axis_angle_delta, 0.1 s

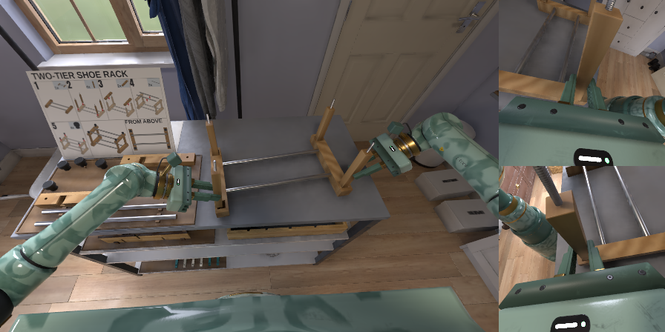R 443 -338 109, -10 76 -65, 99 13 0, 21. L 394 76 107, 10 -85 -52, -99 -13 2, 21. Base. Camera 122 -4 596, 59 -3 -81, -5 -100 0

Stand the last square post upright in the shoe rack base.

right position: 0.0 0.0 0.0; rotation: 0.14 0.97 0.18 0.1; gripper: 0.0
left position: 0.1 -0.3 -0.2; rotation: 0.83 -0.50 -0.25 0.3; gripper: 0.0
base: 0.0 0.0 0.0
